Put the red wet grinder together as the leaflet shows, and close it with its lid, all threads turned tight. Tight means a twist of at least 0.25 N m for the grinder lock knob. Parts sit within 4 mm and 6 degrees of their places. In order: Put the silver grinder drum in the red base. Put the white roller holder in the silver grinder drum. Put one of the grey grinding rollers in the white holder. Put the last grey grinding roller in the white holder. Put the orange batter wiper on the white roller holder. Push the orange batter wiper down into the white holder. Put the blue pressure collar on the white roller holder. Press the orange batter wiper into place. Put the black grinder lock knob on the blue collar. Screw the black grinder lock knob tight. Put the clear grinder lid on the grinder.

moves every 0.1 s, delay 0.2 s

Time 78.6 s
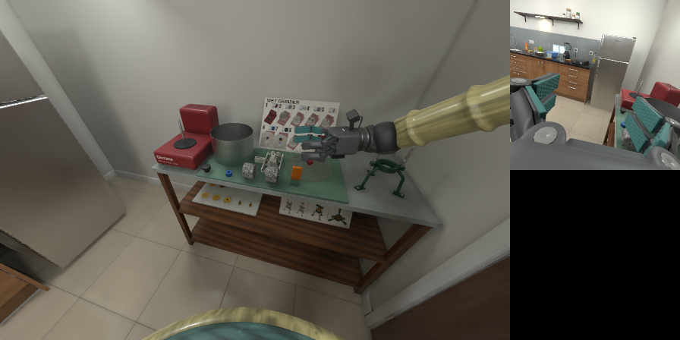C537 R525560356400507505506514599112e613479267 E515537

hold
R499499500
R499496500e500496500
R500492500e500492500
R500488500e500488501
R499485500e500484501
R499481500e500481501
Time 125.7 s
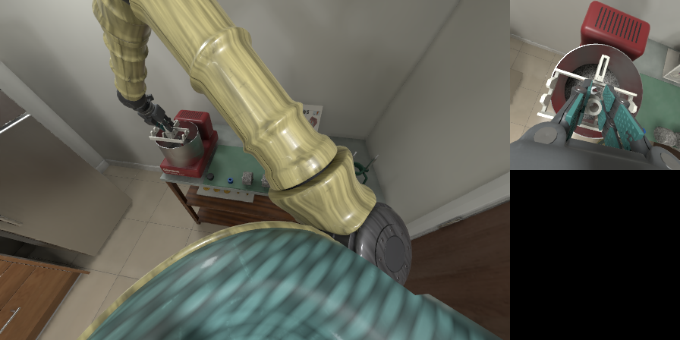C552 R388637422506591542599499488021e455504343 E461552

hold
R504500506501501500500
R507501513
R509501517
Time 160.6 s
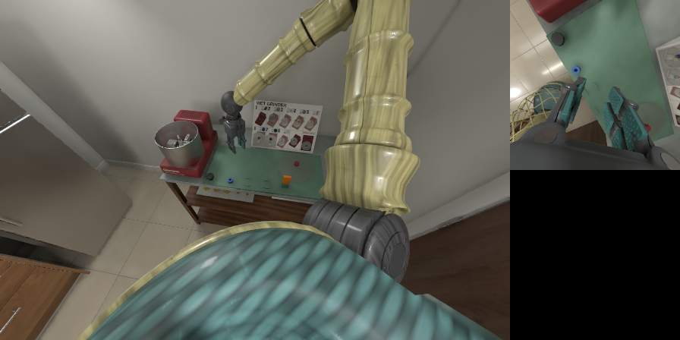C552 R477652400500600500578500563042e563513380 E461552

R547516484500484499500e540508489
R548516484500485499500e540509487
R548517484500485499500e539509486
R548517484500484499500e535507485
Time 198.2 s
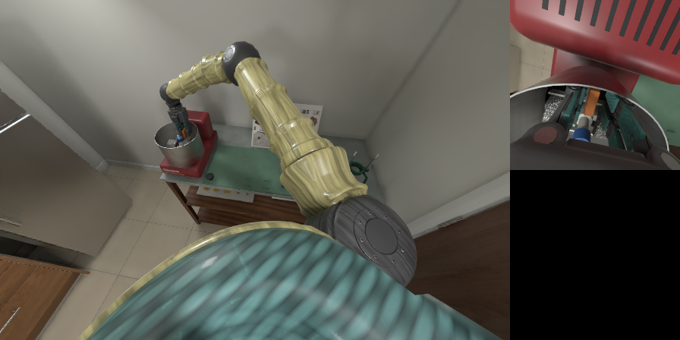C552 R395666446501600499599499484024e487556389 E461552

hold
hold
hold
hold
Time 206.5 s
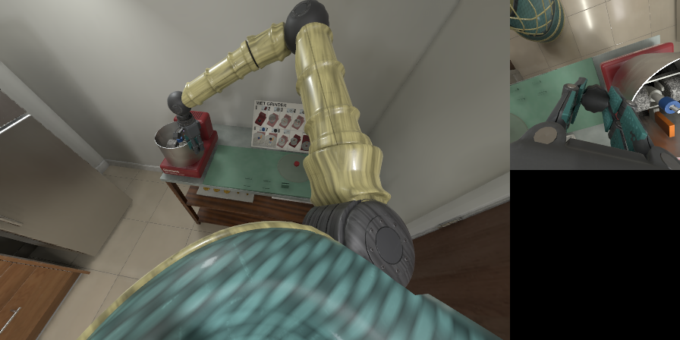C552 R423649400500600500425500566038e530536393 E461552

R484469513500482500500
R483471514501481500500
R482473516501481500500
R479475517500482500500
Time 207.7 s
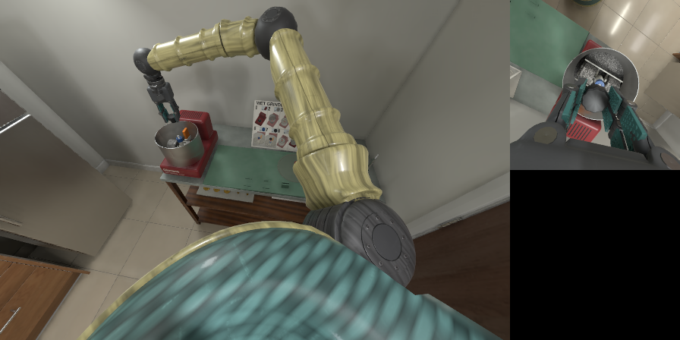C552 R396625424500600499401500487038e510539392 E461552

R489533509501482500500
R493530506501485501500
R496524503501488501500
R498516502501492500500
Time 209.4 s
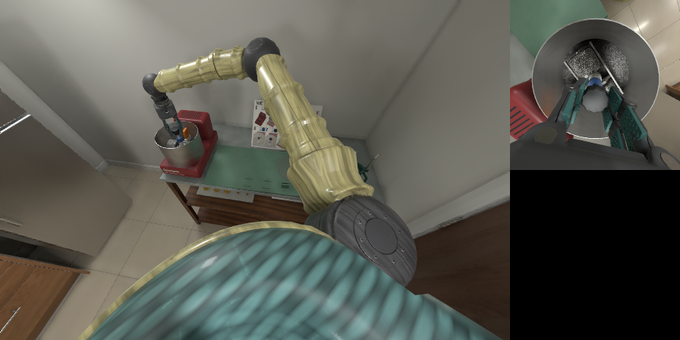C552 R391648428500600500414500449038e501555394 E461552

R500503499
R500502499
hold
hold
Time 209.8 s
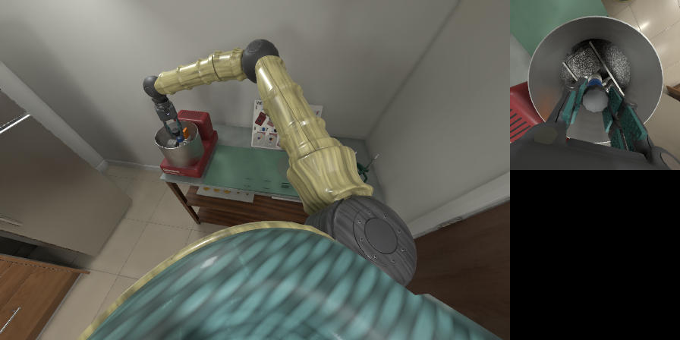C552 R391650428500600500414500449038e500556394 E461552

hold
R499500500
R499502500
R499505500
R500506500
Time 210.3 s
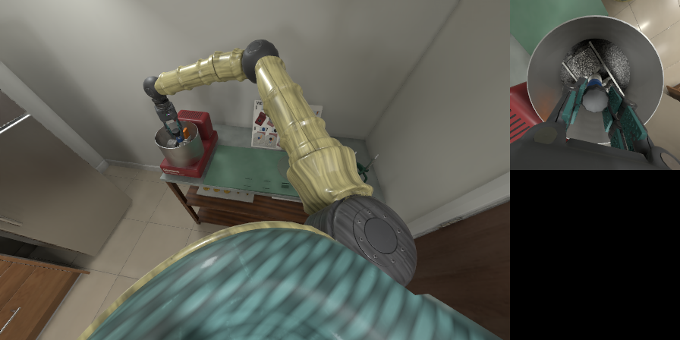C552 R391650428500600500414500449038e500556394 E461552

R500504500
hold
hold
hold
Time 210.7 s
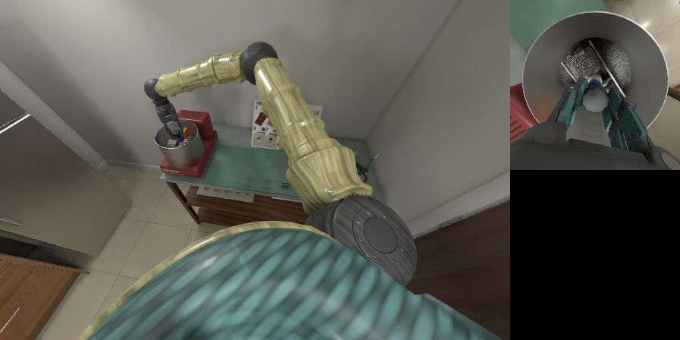C552 R391652428500600500414500449038e500557394 E461552

R499502498
R498505497500502501500
R498505497500514501500
R497502497500529501500
R497502497500541500500
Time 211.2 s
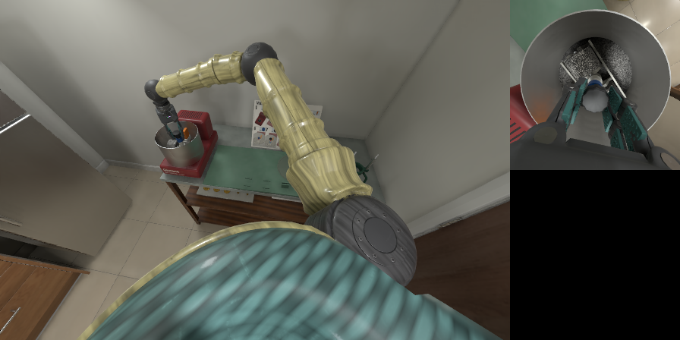C552 R391654428500600500413500450038e500558394 E461552

R497502497499548501500e495489496
R497502497500551501500
R496502497500552501500
R496501497500553501500
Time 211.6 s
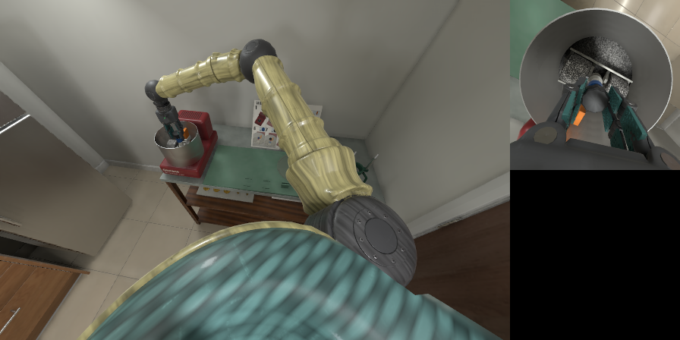C552 R391654428500600500400500505038e498555393 E461552

R495501497500553501500
R495501497500552502500
R495501497500552502500
R495501497500553502500
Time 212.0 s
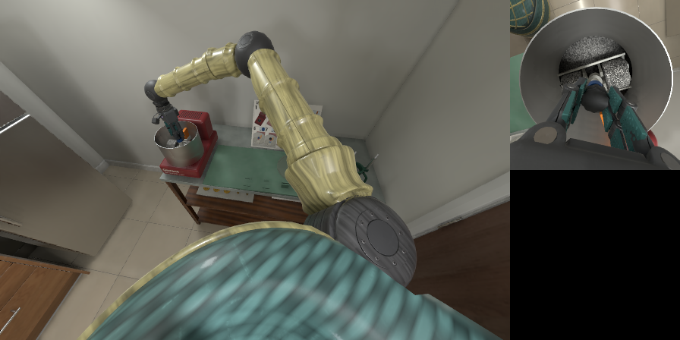C552 R391654428501600500434500575038e495550391 E461552

R494501497501553501500e490487493
R494501498501552501500e488486492
R494501498501552501500e489487492
R494501498501552501500e488488492
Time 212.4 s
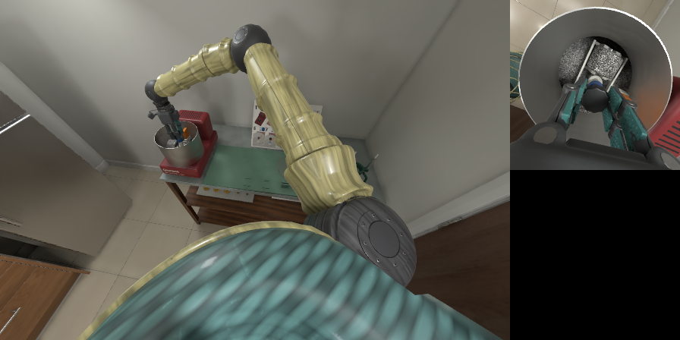C552 R391654428501600500507500600038e492546389 E461552

R494501498501552501500e488487491
R494501498501553501500e487486490
R494501499501553501500e486487490
R494501499501552501500e486487489
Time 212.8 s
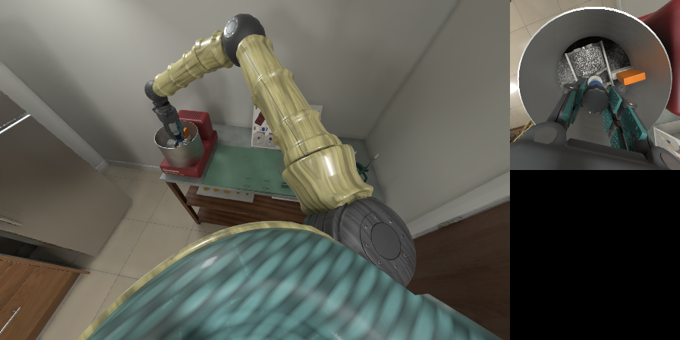C552 R391654428501600499576500566038e488540386 E461552

R494501499501552501500e485488489
R494501499500553501500e485488488
R494500498500552501500e484488487
R494500498501552501500e483489487
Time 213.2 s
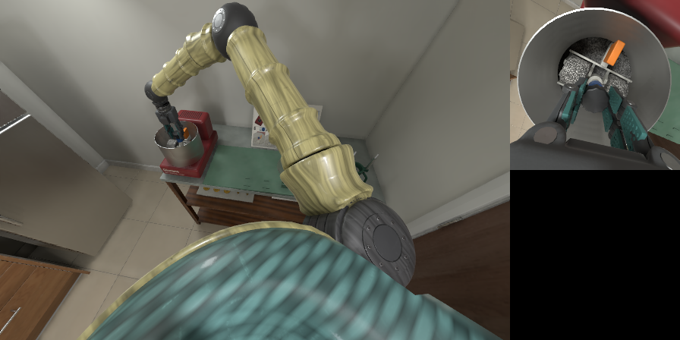C552 R391654428501600500600499492038e482535382 E461552

R495500498501552501500e484488486
R495500498500552501500e482489485
R495500498501551501500e482490485
R495500497501545501500e495496495
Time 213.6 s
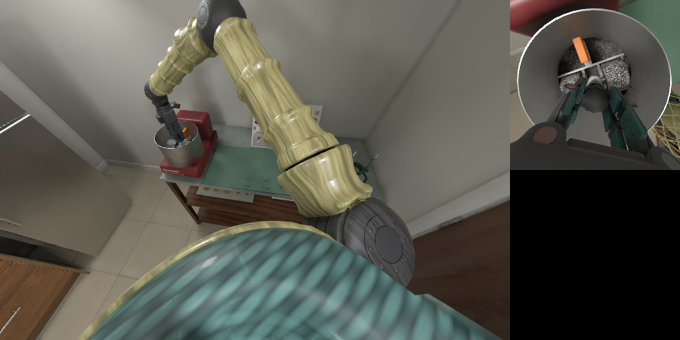C552 R391654428501600499564499423038e476530376 E461552

R495500497501534501514e505502504
R496500497501507501500e509504507
R497500498501478501500e515507511
R500500499500460501500e523515519
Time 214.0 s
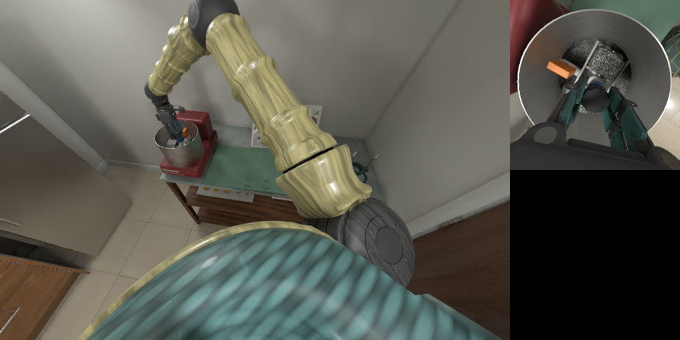C552 R391654428501600499504499400042e474529374 E461552

R502500501500452500500
R503500503500449500500
R501500500500448500500
R499500499500447500500
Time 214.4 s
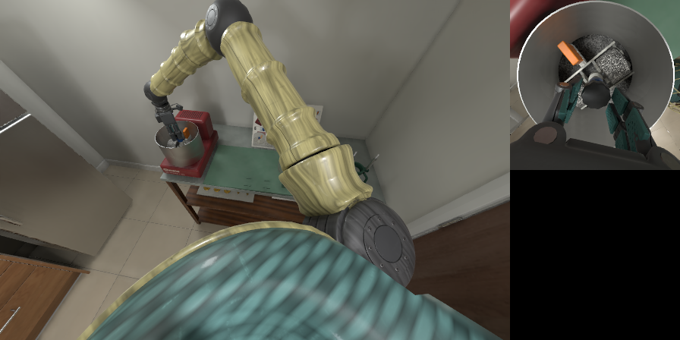C552 R390654427500600500553500415052e481534381 E461552

R499500499500447500500
R500501499500448500500
R500500500500448500500
R500500500500447500500
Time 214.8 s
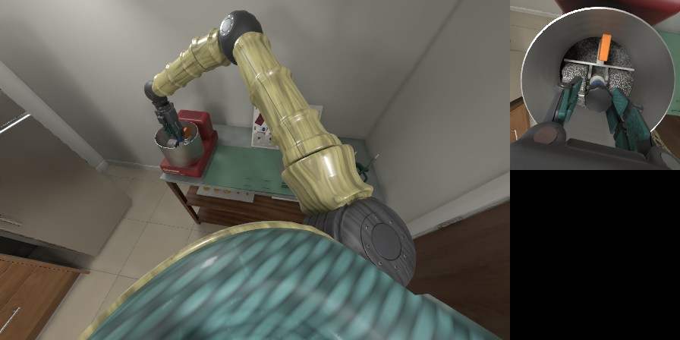C552 R390654428500600500598500480052e488540386 E461552

R500500499500447500500
R500500499501448500500
R500500500501448500500
R500500500500448499500e505510504
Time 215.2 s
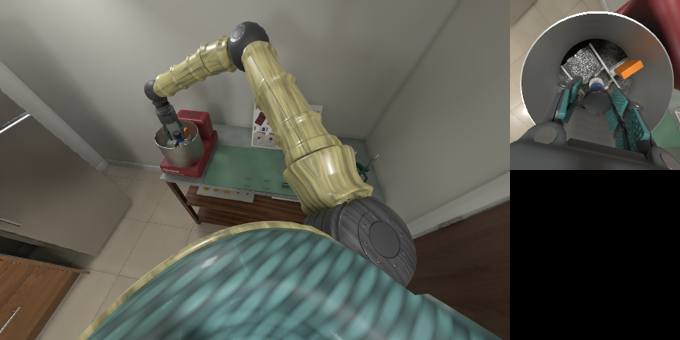C552 R390654427500600500582500557052e493546389 E461552

R500501499500448499500
R499500499500447500500
R500499500500447500500
R501500500500449499500
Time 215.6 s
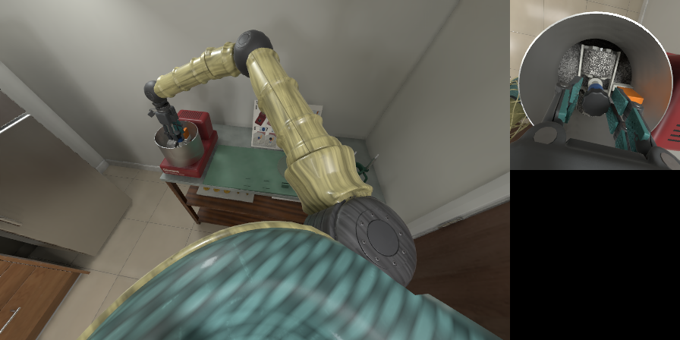C552 R390654427500600500516500599052e495551391 E461552

R500500499500450499500
R499500499500450500500
R500500499500450500500
R500500500500450500500
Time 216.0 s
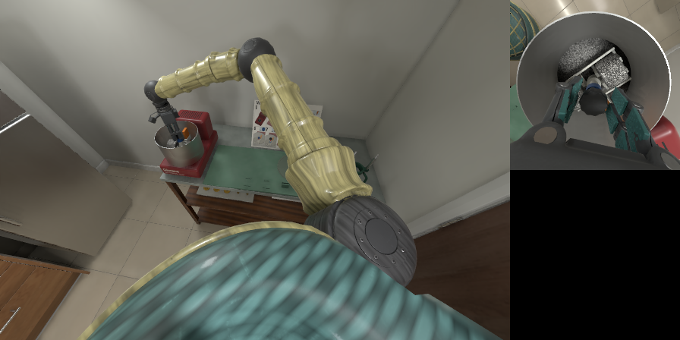C552 R390654427500600500441500581052e498555393 E461552

R500500500500450500500
R500501500500450499500
R500500499500450499500
R500499499500450500500
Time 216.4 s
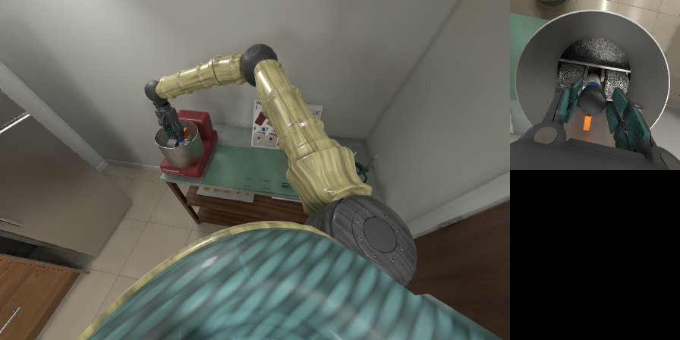C552 R390654427499600500402499518052e500559394 E461552

R500499499500450500500
R500500499500453500500
R500500500500459500500
R500500500500472500500
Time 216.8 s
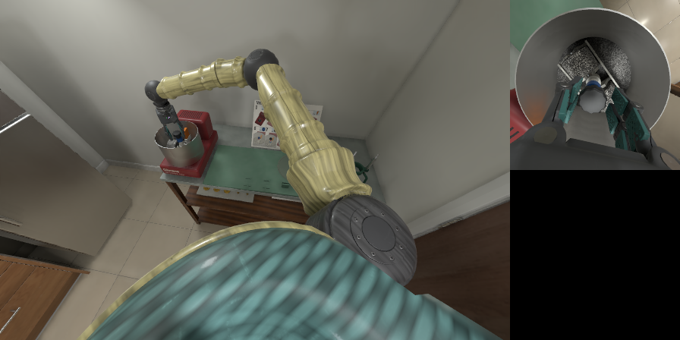C552 R390654427500600500422500437052e501563395 E461552

R499499500500488500500
hold
R500500499
hold
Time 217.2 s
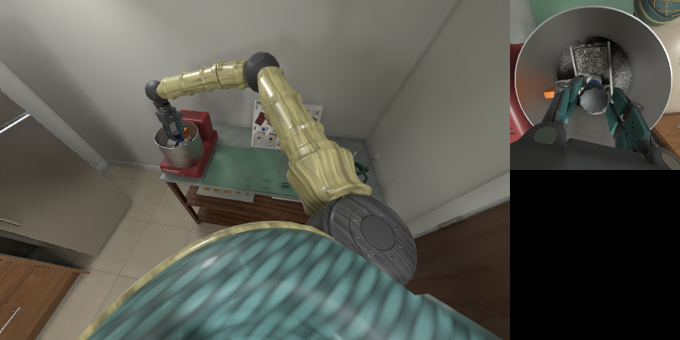C552 R390654427499600499447499415052e502564395 E461552

R500500500500508500460
R500500500500522500460
R500499499500535500460
R498500497500544500490e496489497
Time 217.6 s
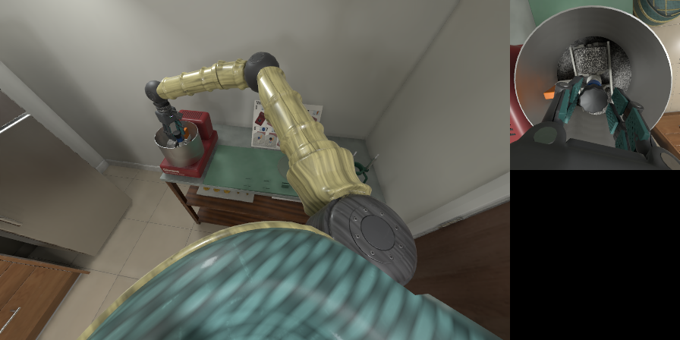C552 R390654427500600499443499418049e502564395 E461552

R498500497500549500490
R498500496500550500490
R497500496500550501500
R497500496500551501500
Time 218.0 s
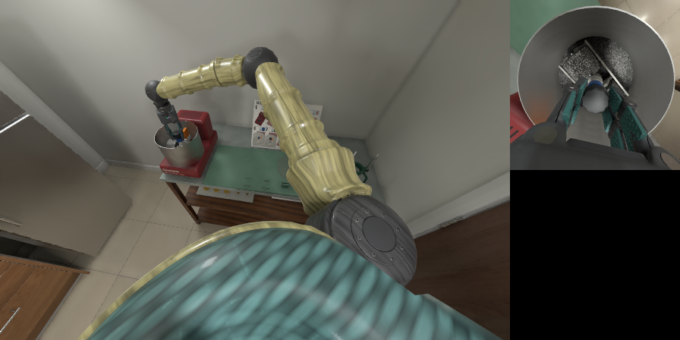C552 R391654428500600500403500476038e500560394 E461552

R497500496500551501500
R496500496500550501500
R495499496500550501500
R495499496500551501500
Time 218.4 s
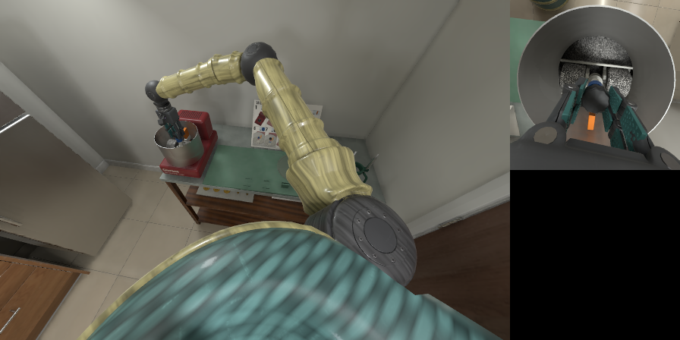C552 R391654428500600500409500541038e499557393 E461552

R495499497500551501500
R494499497501551501500
R494499497501553501500
R494499498501553501500
